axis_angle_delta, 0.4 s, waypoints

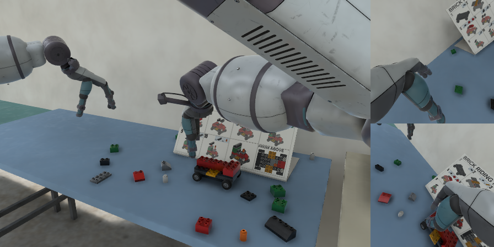R 547 -39 104, 1 -1 -100, 81 58 0, 13, tips 21 35 153, 23 83 155, 8 54 93. L 558 403 164, -1 1 -100, -99 10 1, 119, tips 21 14 152, 30 -130 154, 6 -130 154. Base. Camera -119 -468 447, 79 53 -31, 56 -83 -1

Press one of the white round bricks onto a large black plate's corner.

right position: -4.0 3.7 -0.6; rotation: 0.01 0.01 1.00 36.7; gripper: 1.3; thumb: 0.0 -0.1 0.0; index: 0.0 -0.1 0.0; middle: 0.0 0.0 0.1
left position: 0.0 0.0 0.0; thumb: 0.0 0.0 0.0
base: 0.0 0.0 0.0
